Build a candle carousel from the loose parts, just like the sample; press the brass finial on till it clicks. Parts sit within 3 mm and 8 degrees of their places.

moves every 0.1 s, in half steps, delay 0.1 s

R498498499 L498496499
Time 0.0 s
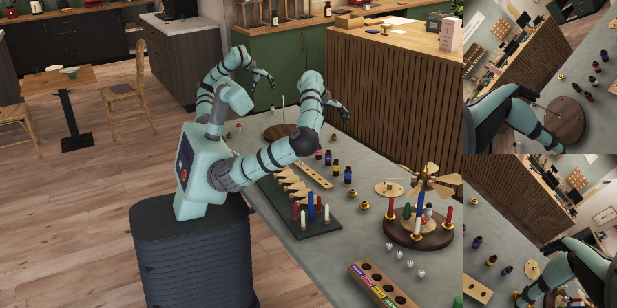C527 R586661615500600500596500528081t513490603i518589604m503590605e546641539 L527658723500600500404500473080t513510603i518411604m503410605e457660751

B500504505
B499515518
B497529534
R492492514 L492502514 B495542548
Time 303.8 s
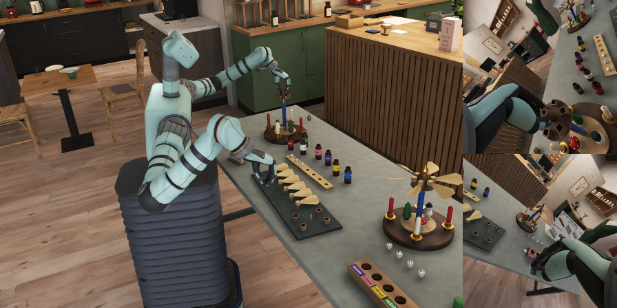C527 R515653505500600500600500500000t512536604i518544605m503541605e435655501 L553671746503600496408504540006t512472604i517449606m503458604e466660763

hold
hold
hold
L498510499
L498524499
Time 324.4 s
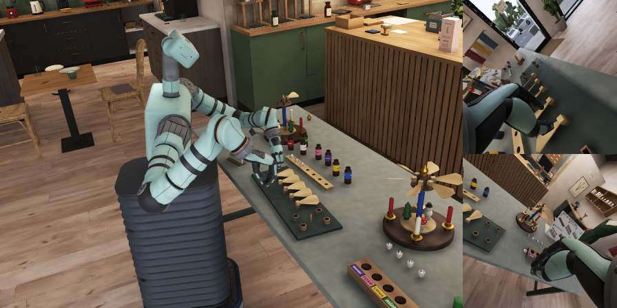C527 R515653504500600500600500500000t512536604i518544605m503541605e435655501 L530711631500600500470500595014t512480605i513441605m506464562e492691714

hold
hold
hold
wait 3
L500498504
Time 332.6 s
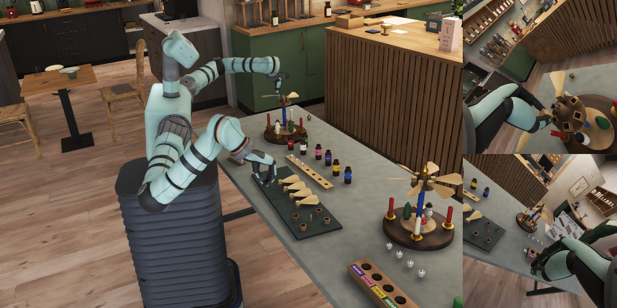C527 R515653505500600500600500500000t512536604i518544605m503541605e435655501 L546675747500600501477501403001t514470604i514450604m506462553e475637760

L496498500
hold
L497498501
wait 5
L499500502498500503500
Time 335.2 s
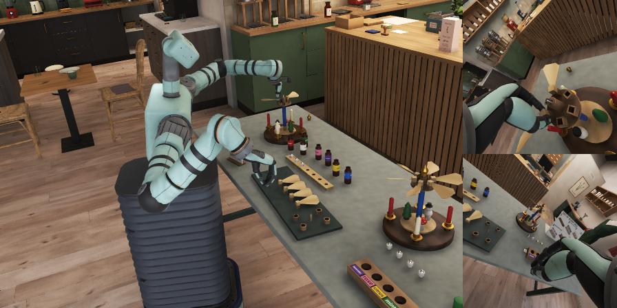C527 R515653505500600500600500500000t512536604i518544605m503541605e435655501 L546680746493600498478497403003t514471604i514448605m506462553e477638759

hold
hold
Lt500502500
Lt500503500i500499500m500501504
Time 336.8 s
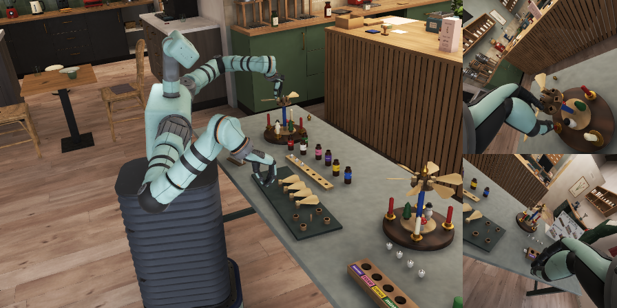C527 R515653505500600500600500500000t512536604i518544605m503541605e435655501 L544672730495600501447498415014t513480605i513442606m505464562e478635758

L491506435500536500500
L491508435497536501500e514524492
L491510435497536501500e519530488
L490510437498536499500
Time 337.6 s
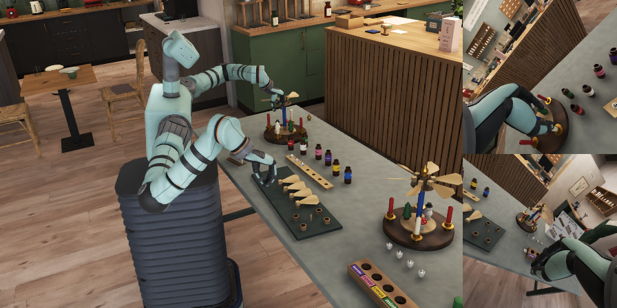C527 R515653505500600500600500500000t512536604i518544605m503541605e435655501 L542677701496600503410498456014t513480605i513442606m505464563e485645753

L490512437498536499500e521540478
L490514437498536499500
L492516438498536499500
L491516440498534499500
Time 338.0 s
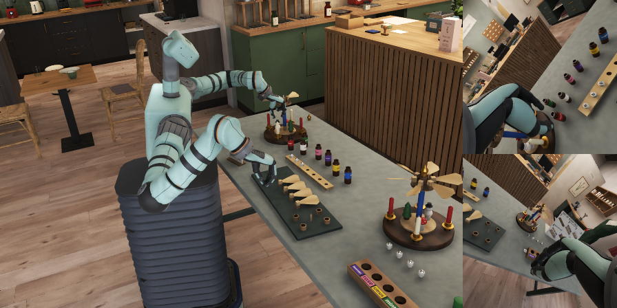C527 R515653505500600500600500500000t512536604i518544605m503541605e435655501 L540680687498600503401498483014t513480605i513442606m505464563e490653748

L494508461498524499500
L497502486
hold
hold
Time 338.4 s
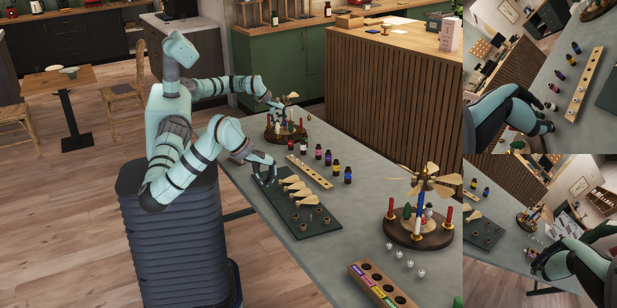C527 R515653504500600500600500500000t512536604i518544605m503541605e435655501 L540682679499600503400499497014t513480605i513442606m505464563e492656746

hold
hold
L498496503
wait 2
L494506475500516500500
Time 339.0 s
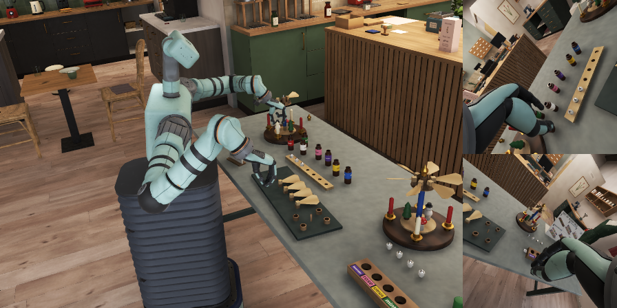C527 R515653504500600500600500500000t512536604i518544605m503541605e435655501 L540682680499600503400499497014t513480605i513442606m505464563e491655746

L491514447499530502500
L490516437499536502500
L492516438498536499500e513544464
L492518438498536499500
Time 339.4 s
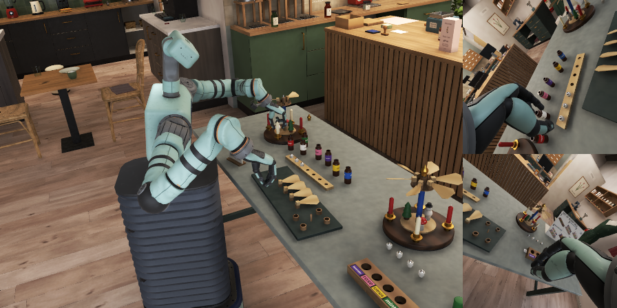C527 R515653504500600500600500500000t512536604i518544605m503541605e435655501 L539686668498600503402498519014t513480605i513442606m505464563e495663739

L489518439498536499500
L489518439498536499500
L491520440497536501500
L492520441497536501500
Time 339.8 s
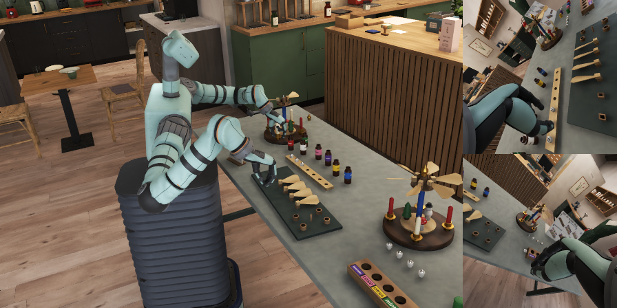C527 R515653505500600500600500500000t512536604i518544605m503541605e435655501 L537690654499600503411498545014t513480605i513442606m505464563e498670731

L492520441498536499500
L491522440498536499500
L489522441497536501500
L491522443497536501500
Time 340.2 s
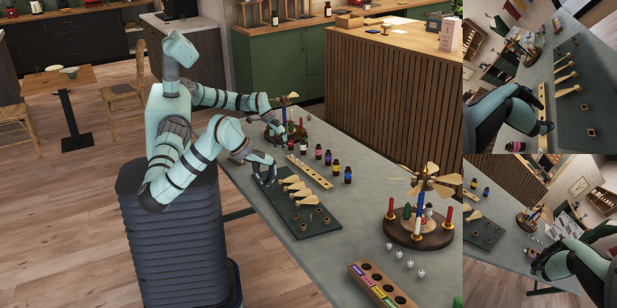C527 R515653504500600500600500500000t512536604i518544605m503541605e435655501 L536696640500600502427498568014t513480605i513442606m505464563e500675722

L491524443497536501500e503528454
L491526443498536499500
L492530445498536499500
L492534448497536501500
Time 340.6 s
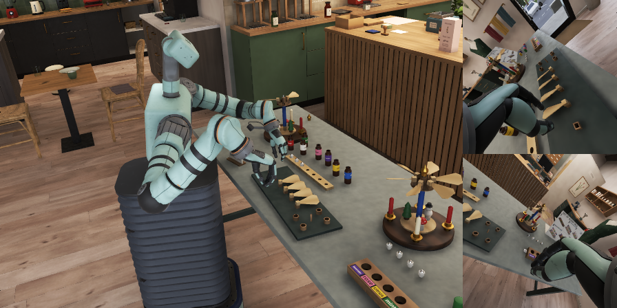C527 R515653504500600500600500500000t512536604i518544605m503541605e435655501 L535702627500600502448499586014t513480605i513442606m505464563e501680712

L492534453497534501500
L493530470498526499500
L495522485498518499500
L498510496
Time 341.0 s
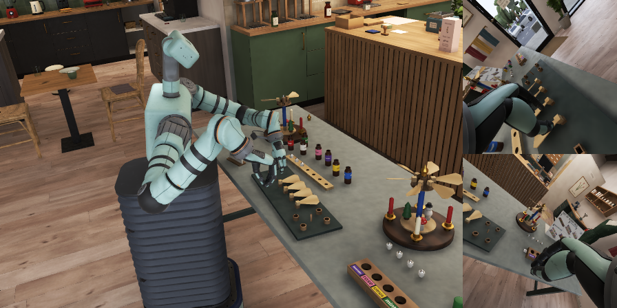C527 R515653504500600500600500500000t512536604i518544605m503541605e435655501 L534710618500600500470500595014t513480605i513442606m505464563e501683706

L499502502
hold
hold
hold
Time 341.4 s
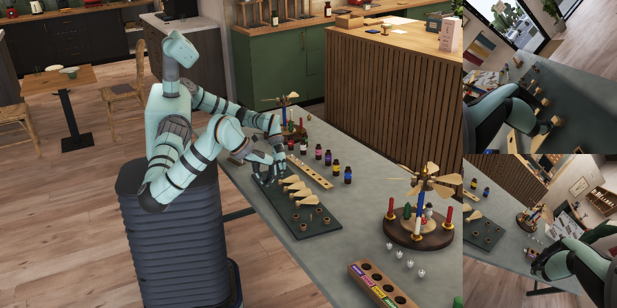C527 R515653505500600500600500500000t512536604i518544605m503541605e435655501 L534711618500600500471500596014t513480605i513442606m505464563e500683706

L498508503t500497499i500503499
L498520503500502500500t501493498i501507498m500500499
L501530503t500498500i500502500m500499500
L501534503t500495499i500505499m500500499
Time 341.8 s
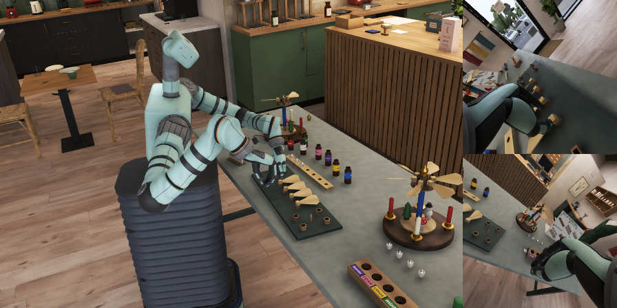C527 R515653505500600500600500500000t512536604i518544605m503541605e435655501 L534716618499600500472500596008t513475603i513446604m505464562e499685706

L499530502t501491498i501508498m500500497
L497520501t501488497i502512497
L496510502t499504501i499496501m500500501
Lt499507502i498494502m500500502
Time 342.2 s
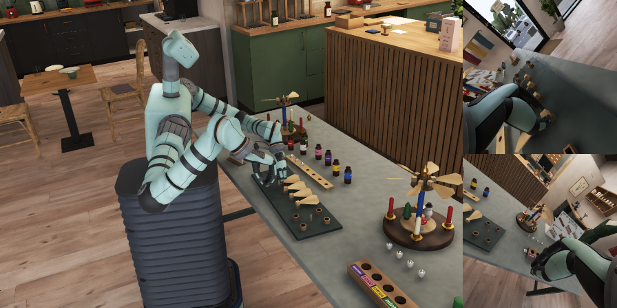C527 R515653505500600500600500500000t512536604i518544605m503541605e435655501 L534721618500600500472500596002t513472603i514449604m505464560e497688705

Lt499508502i498493502
Lt500500501i500500501m500500501
Lt500494500i501506500
Lt500492500i501508500
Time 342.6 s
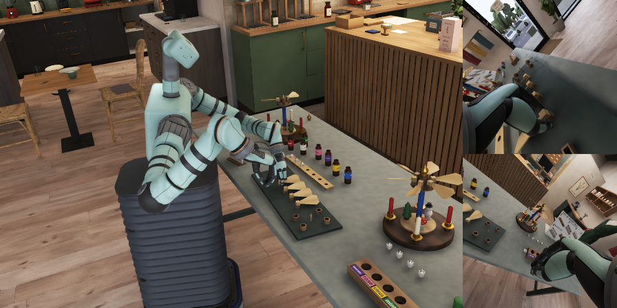C527 R515653505500600500600500500000t512536604i518544605m503541605e435655501 L534721618500600500472500596006t513474605i513447606m505464562e497688705

Lt500493500i500507500
Lt500494500i500506500
Lt501495498i501507497
Lt501490496i502512495m500500498
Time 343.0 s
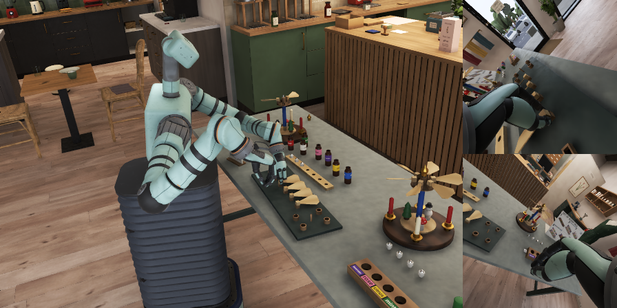C527 R515653504500600500600500500000t512536604i518544605m503541605e435655501 L534721618500600500472500596002t512471605i513450607m505464562e497688705

L499498502t502486494i503516493m500500497
Li503515494
Lm500500497
Lm500500497
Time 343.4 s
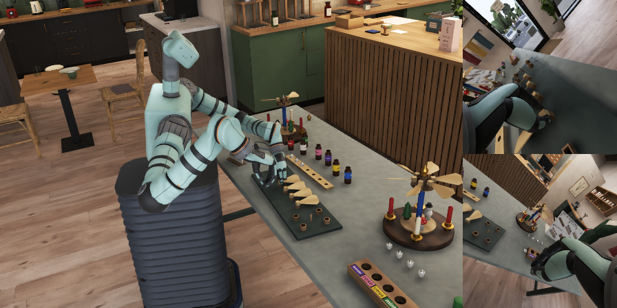C527 R515653504500600500600500500000t512536604i518544605m503541605e435655501 L534721618500600500472500596001t513471604i514451606m505464559e497688705

hold
hold
L499476502m500500497
L497454505
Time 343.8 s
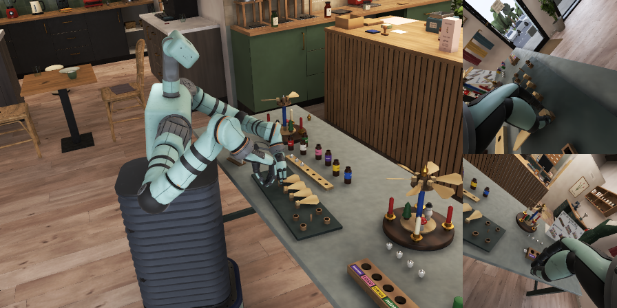C527 R515653504500600500600500500000t512536604i518544605m503541605e435655501 L534719618500600500472500596001t513471604i514451606m505464556e498687705

L500446519501492498500
L503444537500484500500m500499498
L508438559500476500500e502480546
L509436579500470500500
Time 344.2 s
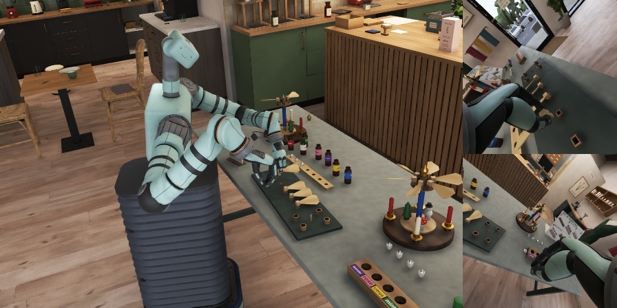C527 R515653504500600500600500500000t512536604i518544605m503541605e435655501 L535707626500600500461500592001t513471604i515451606m505463554e500682713

L509436588500470500500
L509438591500470500500
L511442592500468500500
L512444595502468501500
